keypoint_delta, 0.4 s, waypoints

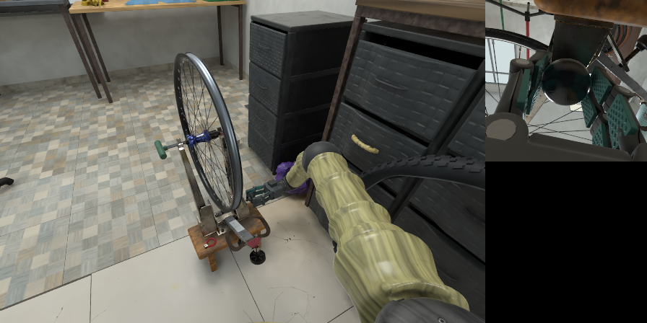R 47 817 714, -88 -1 -48, 47 -16 -87, 52. Base. Head -25 40. Camera 1033, 0 64 77, 100 0 0

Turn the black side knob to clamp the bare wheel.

R497500502507501487499502506 B500500500 E499500
